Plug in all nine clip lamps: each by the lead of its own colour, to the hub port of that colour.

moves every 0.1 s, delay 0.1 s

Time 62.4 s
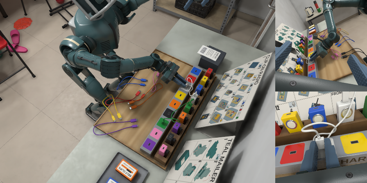C558 R564758427580536452449499414015e470702410 L571696508442520421444561556110e544716586

hold
R500499500500500500510
R500499500500500500506
R499499500
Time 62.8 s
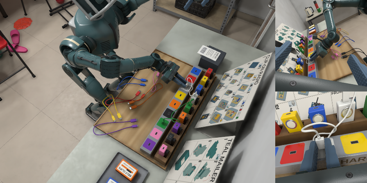C558 R564758427580537453449498414020e470702410 L571696508442520421444561556110e544716586

hold
R496498503
R489496507
R477493514e493488500
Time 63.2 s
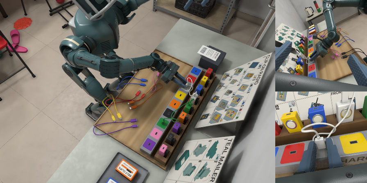C558 R563757428580537453449498414021e469700409 L571696508442520421444561556110e544716586

R463488520e489482500
R455489518503497505500e477480491
R453494509508491514500e459480479
R456499501511487522500e447484473
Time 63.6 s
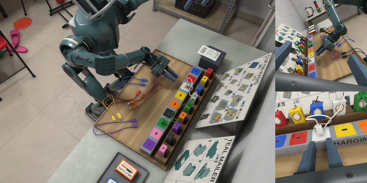C558 R546753434579544457453498412021e457692404 L571696508442520421444561556110e543716586

R461502495511485526500
R465503492510484527500
R468503490509484528500
R469503488507484528500
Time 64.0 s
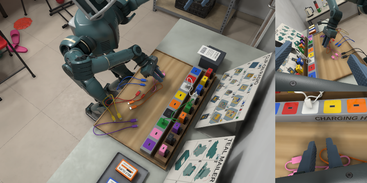C558 R529753431562576482474498403021e437690395 L571696508442520421444561556110e544716586

R470503487506484528500
R470503486504484529500
R469503485502483530500
R468502484500483530500
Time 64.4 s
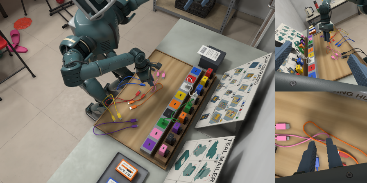C558 R515754425526597499500499400021e434693392 L571696508442520421444561556110e543716586

R468501482498484529500
R467501480495485528500
R466502478494485528500
R468504478493486525500
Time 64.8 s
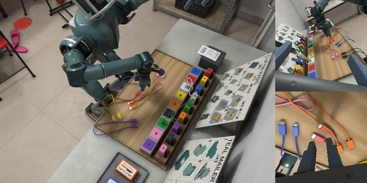C558 R501754417484599495524500403021e440694393 L571696508442520421444561556110e543716586

R472507480493488521500e508499504
R480509485495492514500
R491511493497496506500
R498509498499499502500
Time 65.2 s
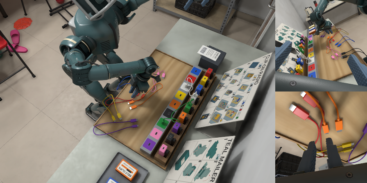C558 R491757409461590484539500408021e442694394 L571696508442520421444561556110e544716586

R500504500
hold
hold
hold
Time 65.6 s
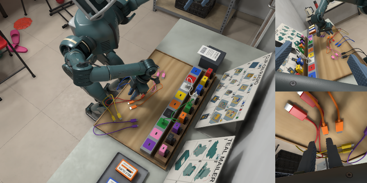C558 R490759409459590483539500408021e443695394 L571696508442520421444561556110e544716586

R502500496
R503500493
R503501490500500501500
R504503489499500501500
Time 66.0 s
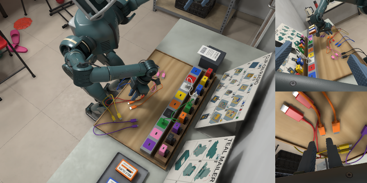C558 R491759407459590483539500408021e443695394 L571696508442520421444561556110e544716586

R503508493
R501512498
R499513501500500501500
R498512503
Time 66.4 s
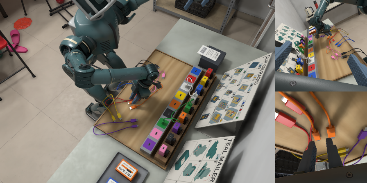C558 R492763404458589482539500408021e444697393 L571696508442520421444561556110e544716586

R498510504
R499509504
R499507503
R500504501
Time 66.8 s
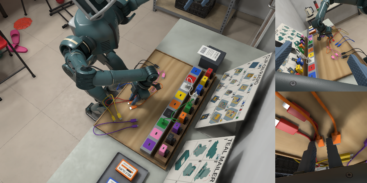C558 R492768406457589482539500408020e446699393 L571696508442520421444561556110e543716586

R500503500
hold
hold
R500503500500500500480
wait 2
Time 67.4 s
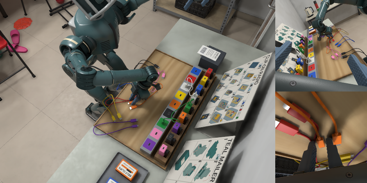C558 R492768406457589482539500408016e446699393 L571696508442520421444561556110e543716586

R500503499
hold
hold
R500499499
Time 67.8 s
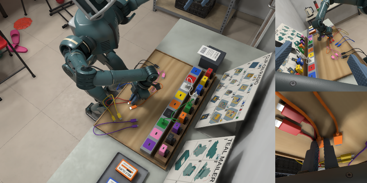C558 R491768406457589482539500408012e446699393 L571696508442520421444561556110e544716586

R500492499
R503480498501502497500e492489502
R508467498503506491500
R519463494505511483500
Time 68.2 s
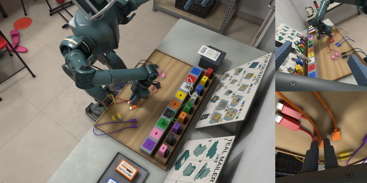C558 R493762406460590484537500407012e442695393 L571696508442520421444561556110e544716586

R532467488506514477500
R539472484506516474500
R539474483505517473500
R538475483502516472500
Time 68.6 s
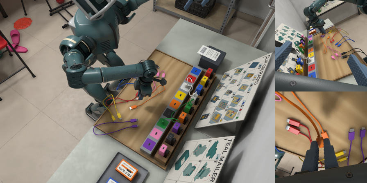C558 R505749402487599497519500402012e437695391 L571696508442520421444561556110e543716586

R537475483500516472500e484498497
R536475482499517472500e485497498
R536474481497517472500
R536474481495516472500
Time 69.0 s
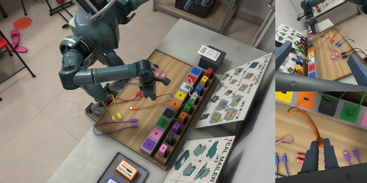C558 R522738394529596498492500400012e431694390 L571696508442520421444561556110e543716586

R536473480493516472500
R538473477491517473500
R540474475490517474500
R538489477489516476500
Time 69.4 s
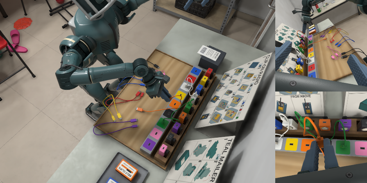C558 R540724384566571474464500407012e430693391 L571696508442520421444561556110e543716586

R531516480488514479500
R522534486491509486500
R512539494496504493500
R505532497499501498500e507520492
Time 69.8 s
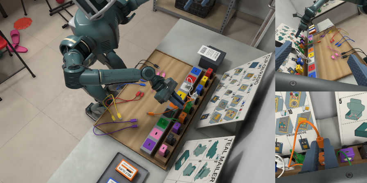C558 R552729376575548455449500414012e436696391 L571696508442520421444561556110e543716586

R501521498e503514494
R500512499
hold
hold
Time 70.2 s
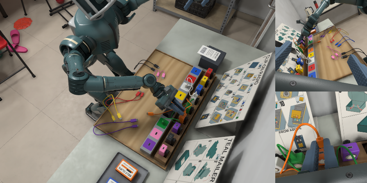C558 R553740376576547454448500415012e438702388 L571696508442520421444561556110e543716586

hold
R500500500
hold
hold
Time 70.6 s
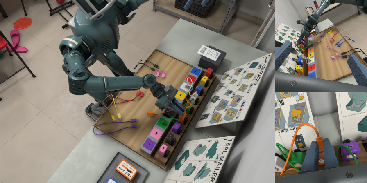C558 R553740376575547454448500415012e438702388 L571696508442520421444561556110e543716586

hold
hold
hold
hold
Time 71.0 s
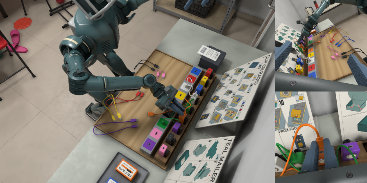C558 R553740376575547454448500415012e438702388 L571696508442520421444561556110e543716586

hold
hold
hold
hold
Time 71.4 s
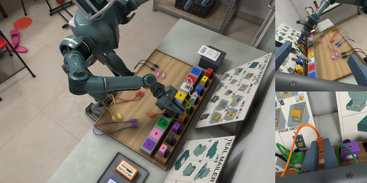C558 R553740376575547454448500415012e438702388 L571696508442520421444561556110e543716586

hold
hold
hold
hold
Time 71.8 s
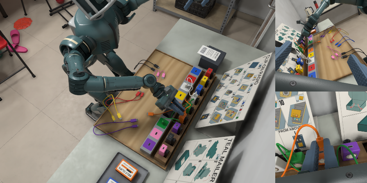C558 R553740376575547454448500415012e438702388 L571696508442520421444561556110e543716586

hold
hold
hold
hold
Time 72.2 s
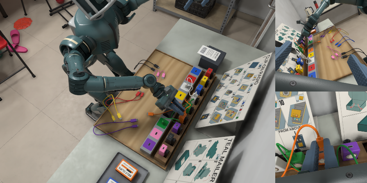C558 R553740376575547454448500415012e438702388 L571696508442520421444561556110e543716586

hold
hold
hold
hold
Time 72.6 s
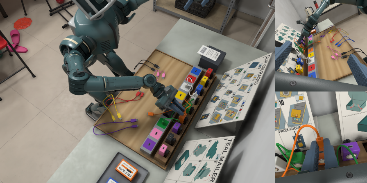C558 R553740376575547454448500415012e438702388 L571696508442520421444561556110e543716586

hold
hold
R501503503
R501505506
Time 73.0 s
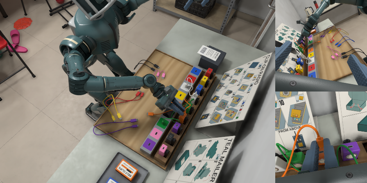C558 R553740376575547454448500415012e439702388 L571696508442520421444561556110e543716586

R500506505
R500506502
R500506500
R500507500
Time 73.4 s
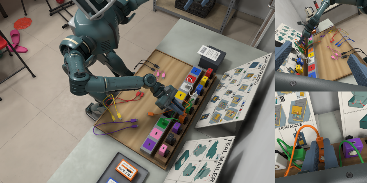C558 R554743377575547454448500415012e439703388 L571696508442520421444561556110e543716586

R500510500
R500514500501501500500
R500516500
R500517499
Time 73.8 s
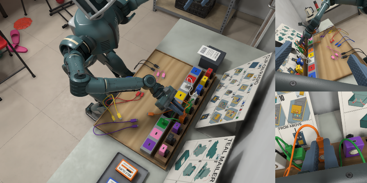C558 R553743377576544453447501415012e439705387 L571696508442520421444561556110e543716586

R500513499
R500508500
R501505500e502495503
R501503500
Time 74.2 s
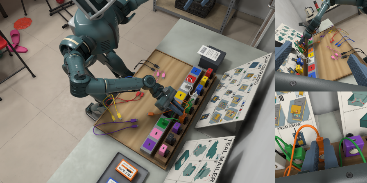C558 R553744377576545453447501415012e439704388 L571696508442520421444561556110e543716586

R500502500
hold
hold
R500505500
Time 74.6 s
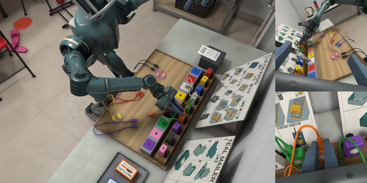C558 R554744377575546453447501415012e439703388 L571696508442520421444561556110e544716586

R500509500
R500513500
R500517500
R500521500
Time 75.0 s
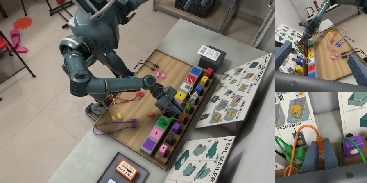C558 R553744377576544453447501415012e439705387 L571696508442520421444561556110e543716586

R500519500
R500514499
R501507499
R501503500
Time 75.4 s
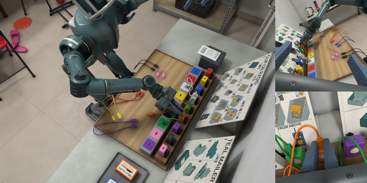C558 R553745377576544453447501415012e439705387 L571696508442520421444561556110e543716586

R500500500
hold
R500499500
Re501496502
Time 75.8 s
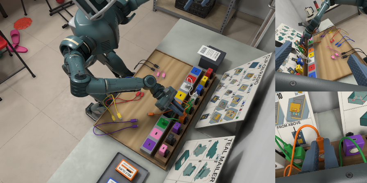C558 R554744377575547454447501415012e439704388 L571696508442520421444561556110e543716586

hold
hold
hold
hold
R500500500500500500513
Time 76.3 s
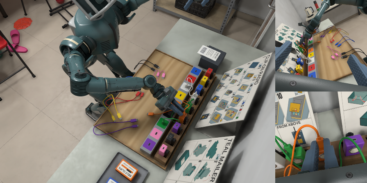C558 R554744377575547453447501415012e440703388 L571696508442520421444561556110e543716586

hold
hold
hold
R496499502
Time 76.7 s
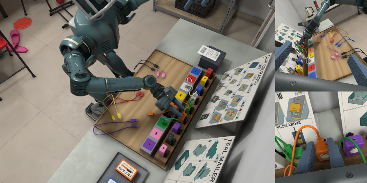C558 R554744377575547453447501415025e440703388 L571696508442520421444561556110e543716586

R490495506
R480489513
R468485521e473491497
R464485522503498505500e470487499
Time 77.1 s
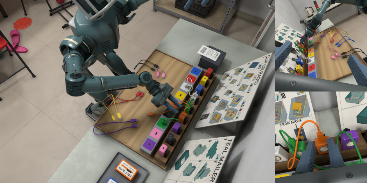C558 R544740383575547453447500415025e432701387 L571696508442520421444561556110e544716586

R467491519508496513500e475485503
R472498515512495520500
R476502511514494525500
R479504507514493526500
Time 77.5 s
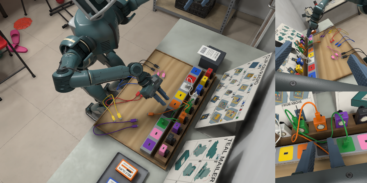C558 R531738389561572467453500412025e424695388 L571696508442520421444561556110e544716586

R479506505513492527500
R479510503513492527500
R481513502513492527500
R483517501511493528500
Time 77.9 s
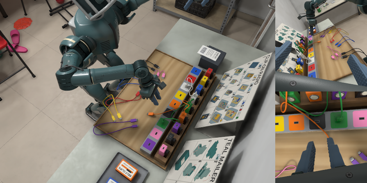C558 R522742390529595489464500407025e431695390 L571696508442520421444561556110e543716586

R486521502509493527500
R490526501507495520500
R495531500503498510500
R498529500
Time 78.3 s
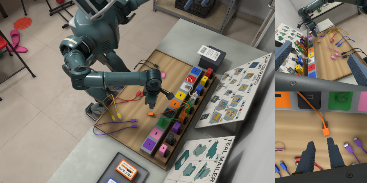C558 R518751391501600500471500404025e441698391 L571696508442520421444561556110e544716586

R500519500e500504498
R500510499e500500499
hold
R500501500
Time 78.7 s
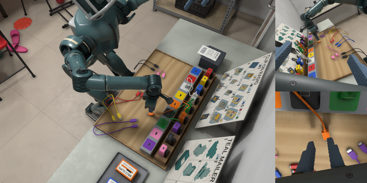C558 R518758391500600499471499404025e442700390 L571696508442520421444561556110e543716586

hold
hold
R499504495
R498509491501500500500
R498515493
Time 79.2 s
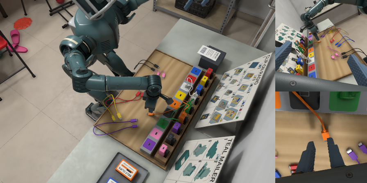C558 R517760389500600500472500404025e442701390 L571696508442520421444561556110e543716586

R499519496
R499516498500501500500
R500510500
R500504500
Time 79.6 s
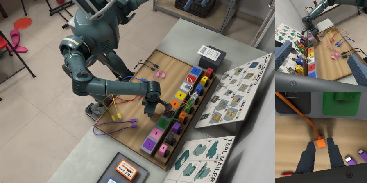C558 R517767388500600501471501404025e442704388 L571696508442520421444561556110e543716586

hold
hold
R500500500500500500475
hold
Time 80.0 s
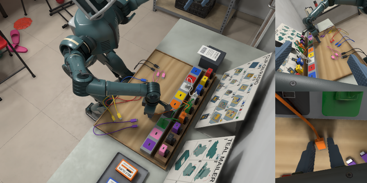C558 R517767388500600500471500404020e442704388 L571696508442520421444561556110e543716586

hold
hold
R500496500
R500490500
